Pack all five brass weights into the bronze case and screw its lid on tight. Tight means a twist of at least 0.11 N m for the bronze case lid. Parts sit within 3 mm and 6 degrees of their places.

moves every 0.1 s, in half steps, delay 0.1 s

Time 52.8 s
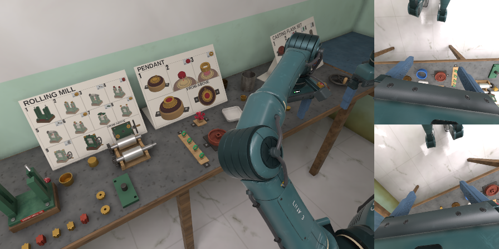C542 R627613394500600499403499475110e692572359 L561612378500600500403501475110e522572315

hold
B503500501
B510501504
B520501508
B531502512
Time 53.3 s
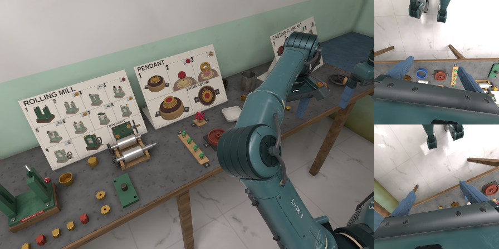C542 R625613397499600500403499474110e692572361 L560611380500600501403500474110e522572316

B541503516
B550504520
B557504523
B563505525
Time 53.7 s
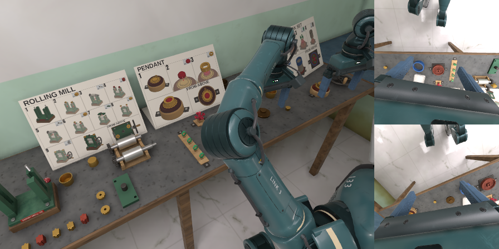C542 R614613414500600500405499469110e683572379 L550611394500600501405501469110e515572327

B567506526
B569506527
B571506528
B571506528
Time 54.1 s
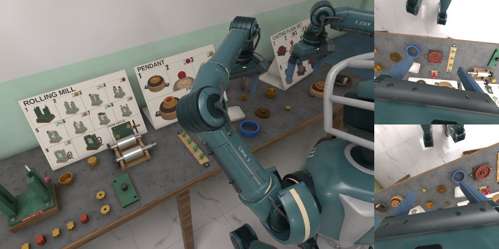C542 R595613440500600499407500462110e667572409 L532612415500600500407501462110e504572345

B569506528
B565505526
B559505524
B553504521
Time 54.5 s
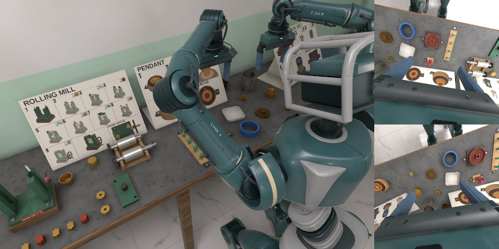C542 R571613466500600499411499454110e643572446 L511612436500600500411501454110e487572366

B545503518
B537502515
B527502511
B517501507
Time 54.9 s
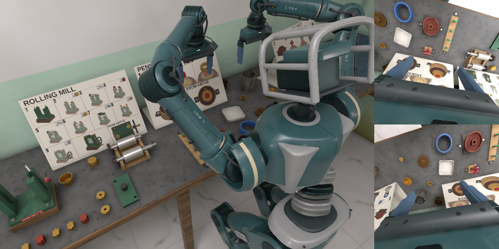C542 R558613480500600499413499450110e631572463 L499612447500600500413501450110e478572375

hold
hold
hold
hold
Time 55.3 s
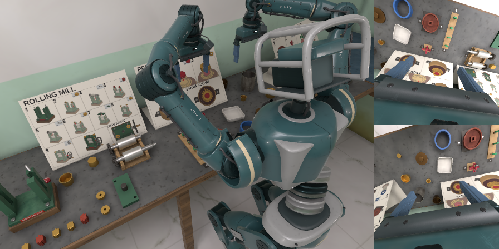C542 R557613480500600499414499450110e630572464 L499611447500600500414501450110e478572376

hold
hold
L496502498500498500460
L479510493500492500460
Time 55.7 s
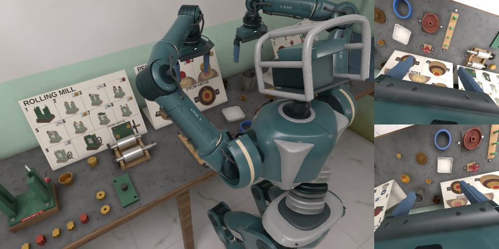C542 R557613480500600499414499450110e630572464 L498612447500600500414501450110e478572376

L459522483500484500460
L433536473500474500460
L416546467500466500467e447540458
L406550465500462500500e444548454
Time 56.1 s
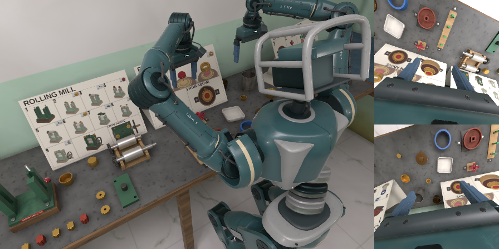C542 R557613481500600499414499450110e630572464 L488617443500600500421500438075e473575372

L403550462500460500500e441558455
L403550462500460500500
L404550464500460500500e456558457
L404550464500460500500e461558460
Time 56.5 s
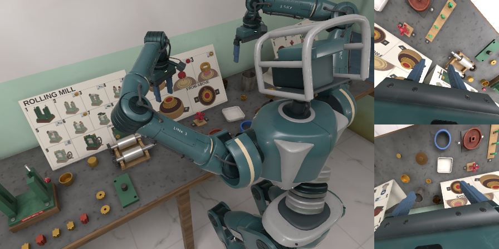C542 R557613481500600499414499450110e630572464 L465629434501600501446501416056e459589360

L404550464500460500500
L403550462499462502500
L404552464499462502500
L404552464500460500500e480552473
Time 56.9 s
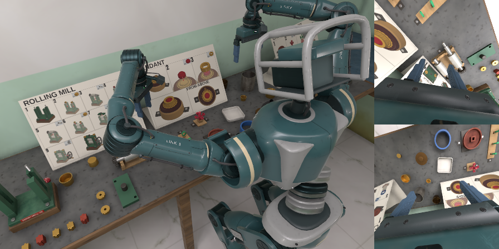C542 R557613481500600499414499450110e630571464 L445640426500600500471500404056e453600353

L402550463500460500500
L402550463500460500500
L404550464499462502500
L402550463499460502500
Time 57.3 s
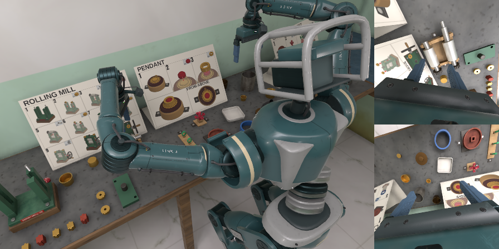C542 R557613481500600499414499450110e630572464 L428649419501600500496500400056e451607349

L402550463502460501500e488536497
L402552463502460501500e488538503
L402552465499460502500
L405550467499460502500
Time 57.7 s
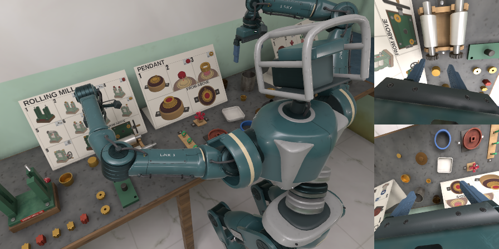C542 R557613480500600500414499450110e630571464 L405662410501600500529500404056e448616350

L412546470501460503500
L439544478502470501500
L467540489500482500500e496518514
L489526499e497514505
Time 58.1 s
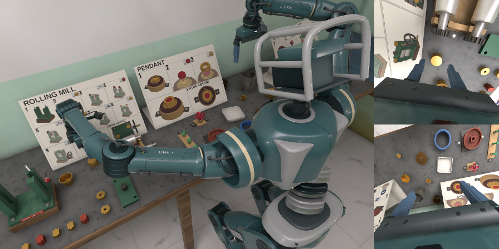C542 R557613481500600499413499450110e630572464 L392671405501600500549500413056e447619354

L496510503499498502500e499506502
L499500502e501500498
Le501502498
hold
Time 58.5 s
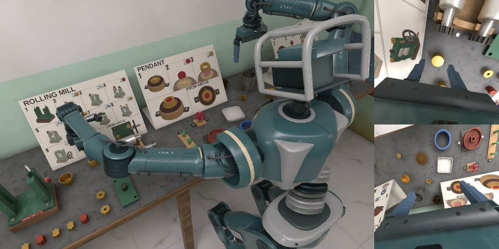C542 R557613481500600499414499450110e630572464 L391672405500600500550500413056e447620354

hold
hold
L499516497
L498532495
L499540493501500498500
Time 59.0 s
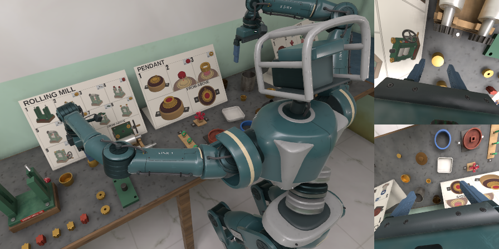C542 R557613481500600499414499450110e630572464 L391673405500600500550500413056e447620354

L500536496
L501532498
L500528500502500501460
L500518500502498501460
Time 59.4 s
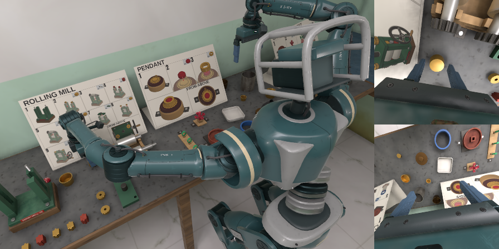C542 R557613481500600499414499450110e630572464 L391682404500600500550500413056e446623353

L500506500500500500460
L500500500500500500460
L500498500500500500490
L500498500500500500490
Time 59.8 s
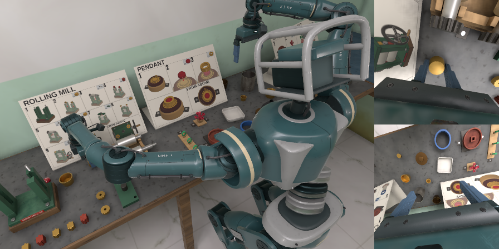C542 R557613481500600499414499450110e630572464 L391683404500600500550500414037e446624353

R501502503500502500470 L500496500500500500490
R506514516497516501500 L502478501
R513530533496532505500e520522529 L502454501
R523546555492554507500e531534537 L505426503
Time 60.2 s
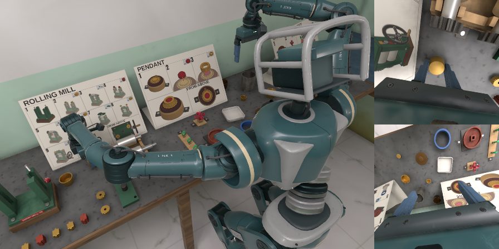C542 R557614482500600499411499453098e630572465 L391682404500600500550500414037e446623353

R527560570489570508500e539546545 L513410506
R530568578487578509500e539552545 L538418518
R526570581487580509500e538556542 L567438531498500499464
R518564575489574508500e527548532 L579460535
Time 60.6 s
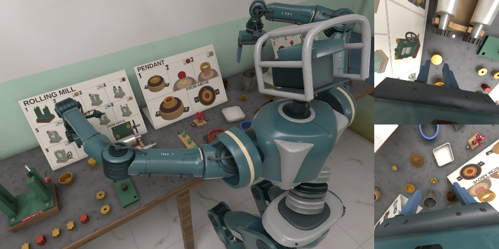C542 R563627497491599493401491505080e639584475 L396664406500600501550501414027e447618351

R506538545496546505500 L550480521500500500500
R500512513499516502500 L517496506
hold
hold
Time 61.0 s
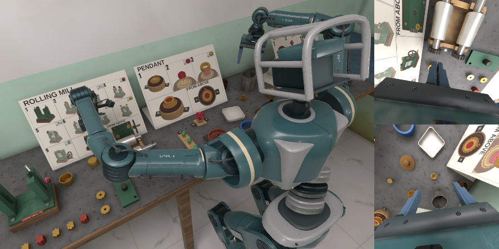C542 R565634505486599492406489533080e641587478 L405660410500600501550501414000e448617349

hold
R500500500500500500500 L482512492500500500540
L460524481500500500540
L438542473500500500540
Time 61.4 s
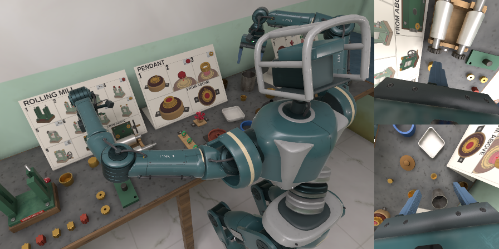C542 R565634505486599492406489533080e641587478 L403662409500600500550500414006e448618350

L430554470500500500540
L448556478499500502535
L476548489499500502500
L495528497
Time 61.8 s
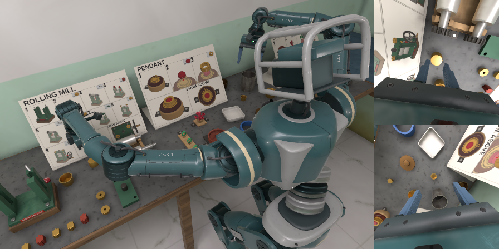C542 R565634505486599492406489533080e641587478 L391672404500600500550500414042e447621353

L498512499
hold
hold
hold
L502512501
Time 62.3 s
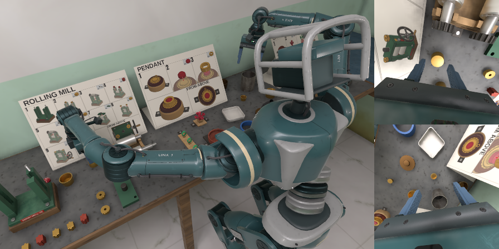C542 R565634505486599492406489533080e641587478 L391675404500600500550500414055e447622353

L503524499
L502530496
L501530498
L500526500
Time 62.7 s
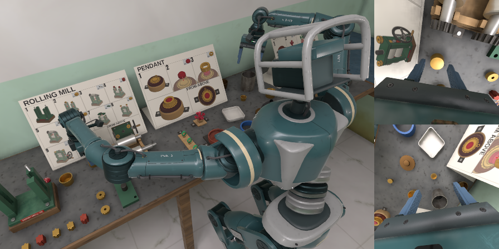C542 R565634505486599492406489533080e641587478 L391679403500600500550500414055e446623352

L500522500
L500514500
hold
hold
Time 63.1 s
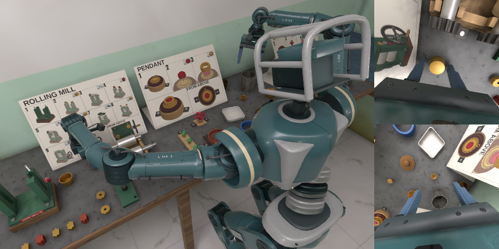C542 R565634505486599492406489533080e641587478 L391683403500600500550500414055e446624352

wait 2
L500500500500500500460
L500500500500500500460
L500500500500500500460
L500500500500500500460
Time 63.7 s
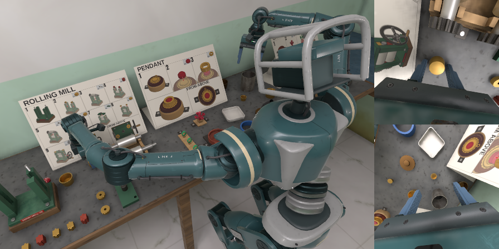C542 R565634505486599492406489533080e641587478 L391683403500600500550500414043e446624352

L500500500500500500490
L500500500500500500490
L500500500500500500490
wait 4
R490514513495508502500 L500478500
R478532527491518505500 L500454500
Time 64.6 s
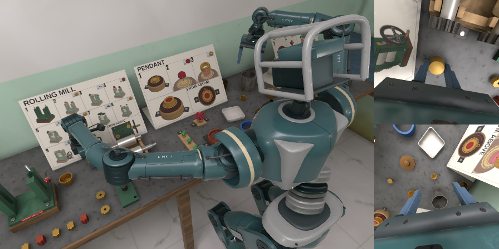C542 R565634505486599492406489533080e641587478 L391683403500600500550500414037e446624352

R465552548486530507500e471538535 L503424504
R455562559482538509500e463550542 L513410506
R448570564479542512500e455550539 L540416519
R447572566479544512500 L568436529e508474482
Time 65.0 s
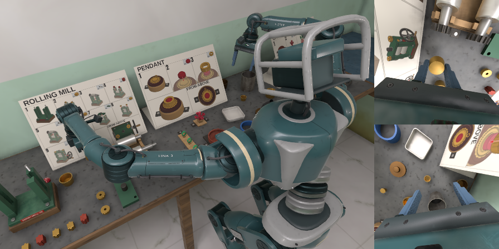C542 R558643514479597486415489551080e635594484 L392670404500600500551500414037e447621352

R447572566479544512500 L586456538e507484481
R446570568479544512500 L595468542e504490486
R446568568482542511500 L597474543
R451566563482540511500 L597474543
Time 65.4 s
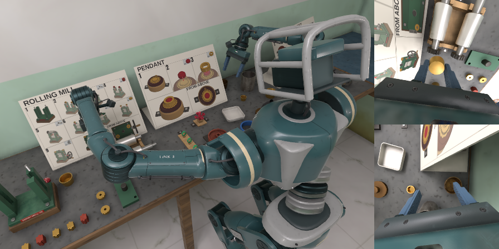C542 R546660529465591479439495579080e620608492 L411659413499600500550500414037e448617348

R465554543485532508500 L597474543
R480540524490522507500 L599474544
R490520511496512505500 L597472543
L597472543e504470529
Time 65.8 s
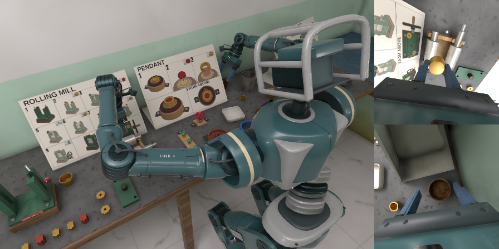C542 R539670537456587478456500590080e615616494 L431653422499600500550500414037e448614351

L596472545e506466534
L597474543498500499500e508464539
R500500500 L597474543e510464544
L594474544e514462546
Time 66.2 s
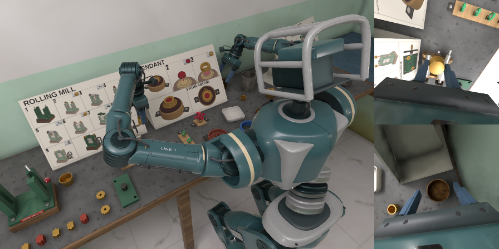C542 R539670537455587478457500590080e615616494 L448648430499600500550500414037e450608356

L594472544
L594472544
L595472542
L594474544
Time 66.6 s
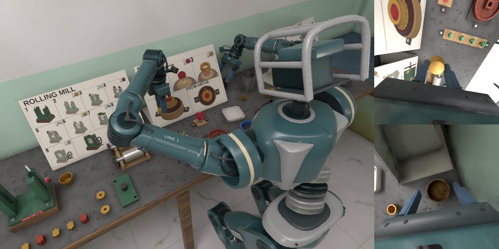C542 R539671537455587478457500590080e615616494 L468642439500600500550500414037e453600367

L592474543e535458558
L587476541
L567480531
L547486522
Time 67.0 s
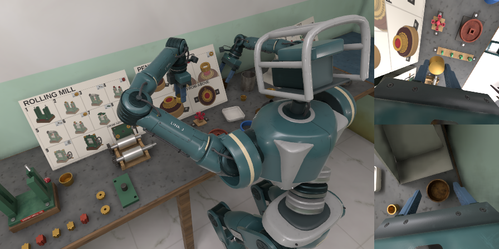C542 R539671537455587478457500590080e615616494 L487637448500600500550500414037e460592379

L524492511
L509496504
hold
hold
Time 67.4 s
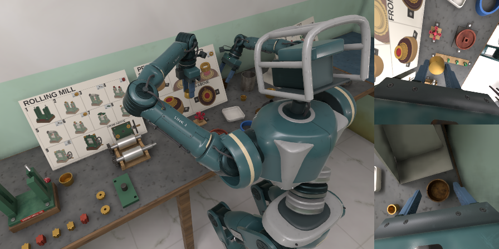C542 R539671537455587478457500590080e615616494 L494635451500600500550500413037e463590384

hold
R502518501
R504534502
R504542502
R502534501502500501500 L500500500
